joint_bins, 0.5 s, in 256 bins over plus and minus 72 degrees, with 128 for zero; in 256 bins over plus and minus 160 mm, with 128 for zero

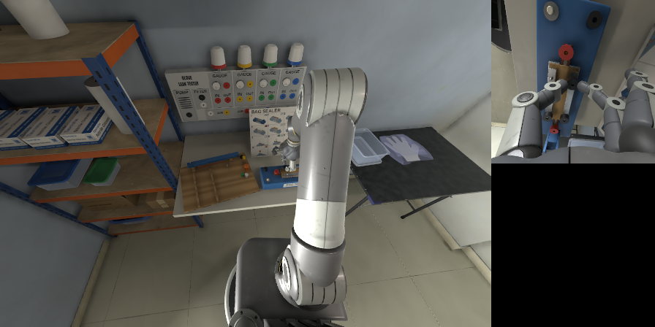R joints -3 34 -11 108 -2 45 -41, 578 -55 951, 0 0 -100, 96 27 0, 16, tips 0 -21 175, 30 100 174, 0 18 177, -30 104 173. Torso joints 821. Base. Camera 15 157 1684, 61 1 -79, 2 -100 0

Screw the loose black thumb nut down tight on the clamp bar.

108 132 103 128 149 132 212 4 128 120 131 128 128 128 128 140 132 128 127 129 128 128 128 128
